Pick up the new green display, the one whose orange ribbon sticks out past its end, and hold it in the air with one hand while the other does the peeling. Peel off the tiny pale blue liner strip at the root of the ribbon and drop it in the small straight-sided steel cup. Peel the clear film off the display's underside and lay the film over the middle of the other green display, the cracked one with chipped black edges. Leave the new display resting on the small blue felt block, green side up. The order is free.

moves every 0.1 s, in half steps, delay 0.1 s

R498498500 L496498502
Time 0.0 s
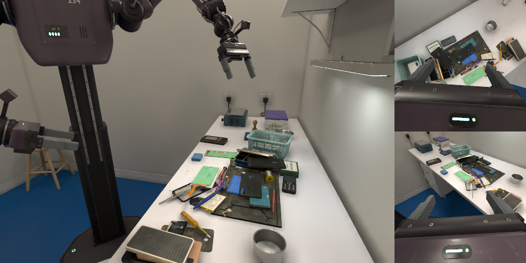C519 R414551388578538550556495417110e295491380 L541517451527585455418496443110e479411526

R512496493496504498500 L490512497504504500500
R533492480492512494495 L477536489508512500495
R554490467488518493500 L467560484512520501500
R570486456482522493492 L459576480518526501492
R579482451479524491500 L455582477520528501500
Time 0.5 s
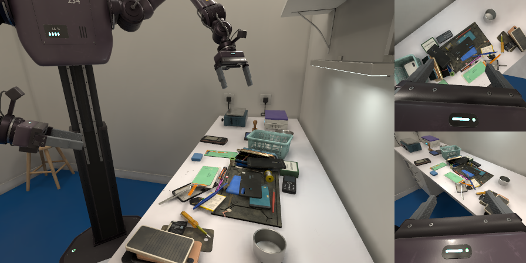C519 R423549382584538539547487413102e297493380 L535527448522588459412499452110e484414523

R579482451479526489497 L455582477520528501495
R575482454479526489500 L455582479518528501500
R575482454479526489497 L453582481518530501497
R566484458481524491500 L457570482516526501500
R548486467486518493500 L469552486512518501500
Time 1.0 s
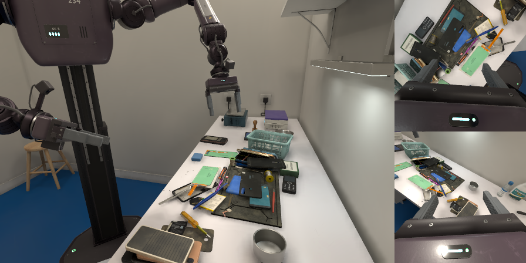C519 R445545369593535511524466409096e307501379 L523550441511595471402505479096e498430515

R535488474490514495500 L475540489510514499500
R533490478490512495500 L473538490510514499500
R533490478490512495500 L480534493510512499496e492654537
R531490480492512496497 L482532499508510500500e474668534
R529492482492510496500 L478532495508512502500e475636509
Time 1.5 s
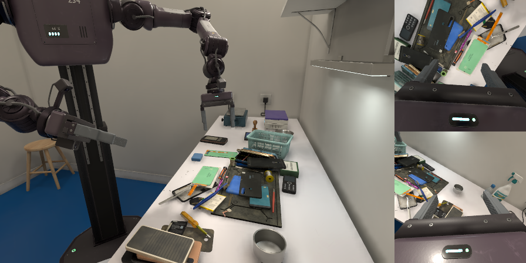C519 R456542361595531495510456411096e316505380 L518562438508598479400506492092e502458518

R527492482492510496500 L476534493508514502500e481600485
R527492480492510496496 L477532485508514500497e489572475
R529490478492512494500e536500492 L471548486512516499500
R533490478492512494500e539492486 L463568482516522501497
R525492485494508496500e531494488 L457578478518528501500
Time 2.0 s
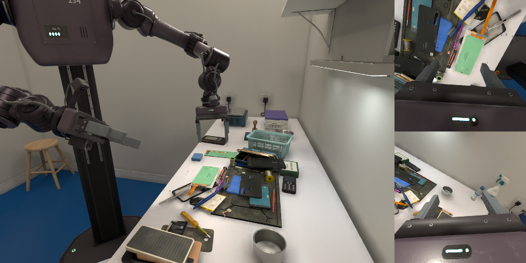C519 R465540356595526484499449414092e324507379 L511575435504599488400505507085e497485516

R508496494496504498500 L457578478518528501500
L463566482516524499500
L469548488512518499500
L482526493508510500500
L494508498
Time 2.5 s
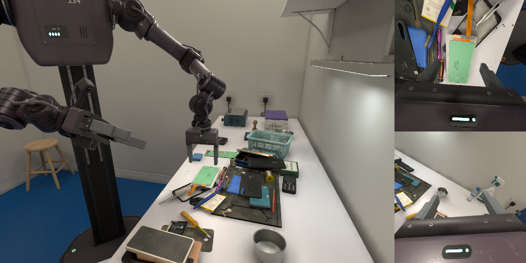C519 R467539354595525480496447415092e327507378 L502593430502600503405501530086e492502500

L498500502
hold
L498498502
hold
hold
R494496500 L496496502
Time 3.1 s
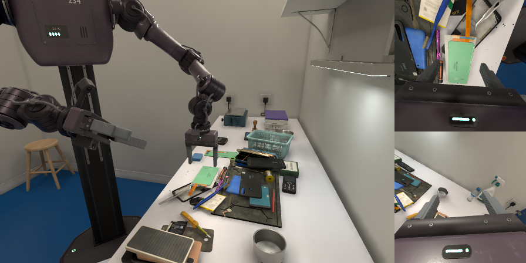C519 R467539354595525480496447415092e327507378 L502593430502600503405501530086e492503499

hold
hold
hold
R498502502 L498502502
R496512502e504514500 L498512502e498516496
R496528502e504530500 L496526500e498532496
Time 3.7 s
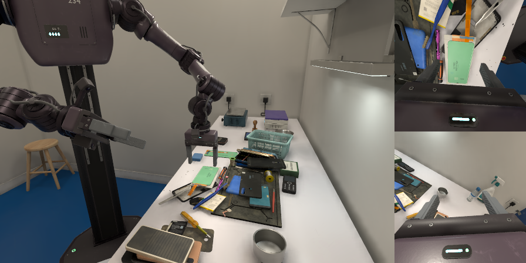C519 R467539354595525480496447415092e327507378 L502593430502600503405501530086e492502499

R496538500e504538500 L496536500e500542496
R498534500e504538498 L498536500e500540496
R498524500e504530498 L498526500e500532496
hold
hold
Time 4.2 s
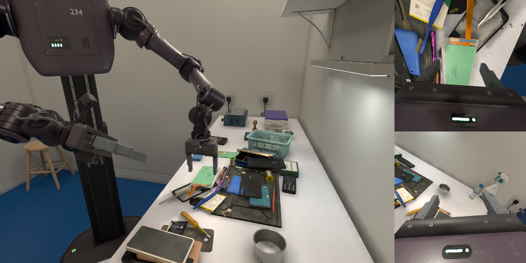C519 R467548354595525480497447415092e327516378 L502602430502600503405501530086e492512499

hold
hold
hold
L498520498500500500495
L498538496
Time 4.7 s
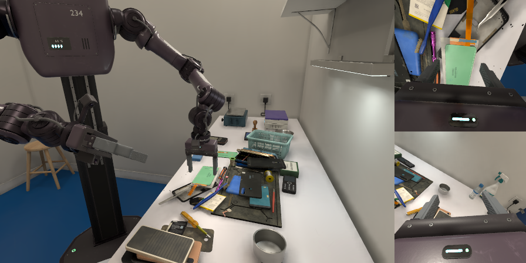C519 R467548354595525480496447415092e327516378 L502602430502600503405501530086e492512499

L498536496
L500526498
L498512500
hold
L498498500
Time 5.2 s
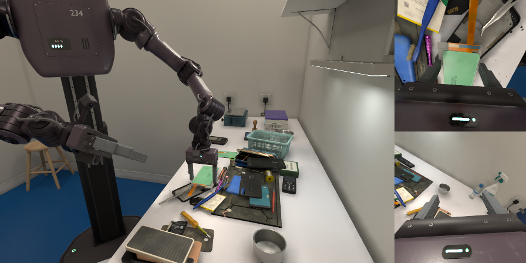C519 R467548354595525480496447415092e327516378 L502611429502600503405501530081e490514497

L498498500500500500474
hold
hold
hold
L498498502
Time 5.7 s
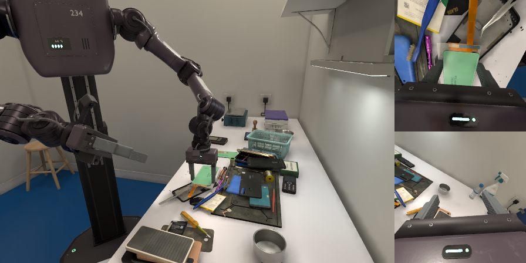C519 R467548354595525480496447415092e327516378 L502610429502600503405501530072e490514497

hold
hold
hold
L496470492498494500500
L495440484494488500500
L493422476492484502500
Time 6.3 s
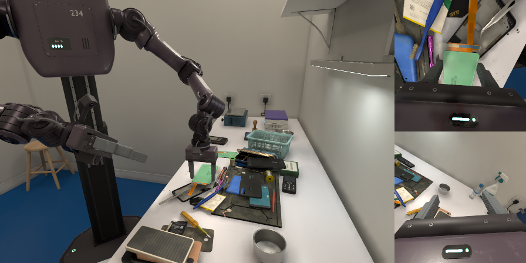C519 R467548354595525480496447415092e327516378 L501606428502600502404501527072e490514497

L490420471490480503500e520476495
L490434463488474503500e525470489
L490454457486468505500e523472487
L489466455486468505500e515482487
L489470453484468503500
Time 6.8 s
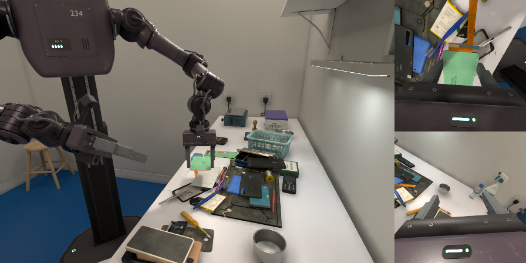C519 R467548354595525480496447415092e327516378 L499589418499600491400500503072e496507497

L489470453484466503500
L489470453484466503500
L489472453484468503500
L489472453484468505500
L491472452484466505500
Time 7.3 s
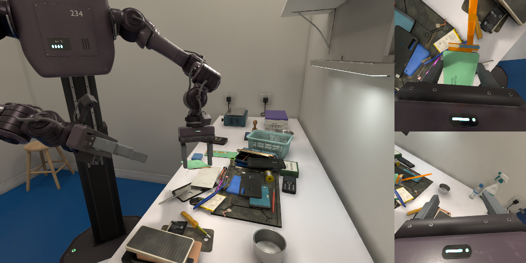C519 R467548354595525480496447415092e327516378 L497582404501597476404494472072e496507495

L491470452486466503500
L489470455486468503500
L491470454484468503500
L491470452484466503500
L491470452484466503500
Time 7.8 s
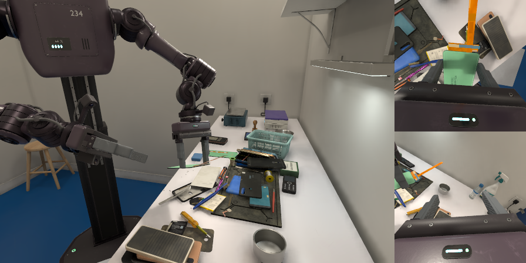C519 R467548354595525480496447415092e327516378 L495574391507593464418485444072e494511492

L491470454484468503500
L493470454484468503500
L493470454484466503500
L491470454486466503500
L491470454486466503500
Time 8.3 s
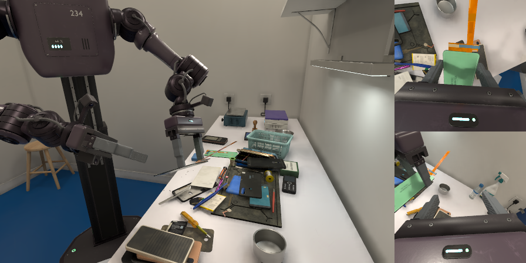C519 R467548354595525480496447415092e327516378 L494567378518587455441473424072e491515486

L491470456484468503500
L491470456484468503500e472524470
L493468456484466503500e468524466
L490464459484466505500e474516463
L488458461484468503500e480510461
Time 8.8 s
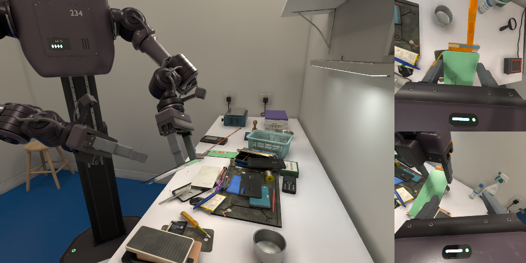C519 R467548354595525480496447415092e327516378 L492559365530581450468459414072e484521477

L488454463484468503500e482506459
L486454467486468503500
L486460473488474503500
L491468480490482501500
L496482492494490500500
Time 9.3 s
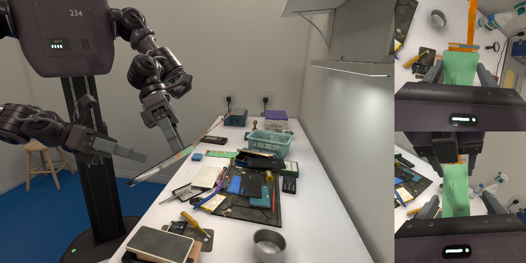C519 R467548354595525480496447415092e327516378 L489548356542576450494448415072e479523468

hold
hold
R498500502
R500500502500500500497
R516504499500502502500e524494493
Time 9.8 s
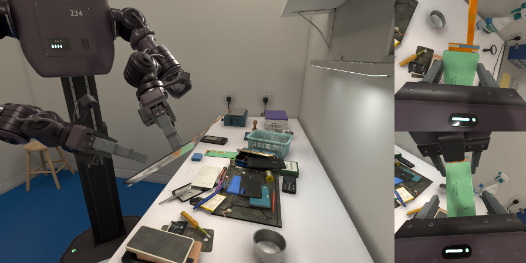C519 R467548354595525480496447415092e327516378 L489546355543575450496446416072e479522466

R532508496e543488486
R540510494e551484483
R540510494500502502494e551486487
R538508494498502504500e548492495
R532506496e544492495
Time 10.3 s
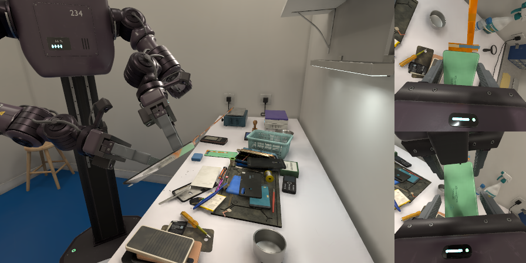C519 R476551352594527479496447415083e336513375 L489547355543575450496447416072e479522466

R516504499e528492496
hold
hold
R496498502500502500472
hold
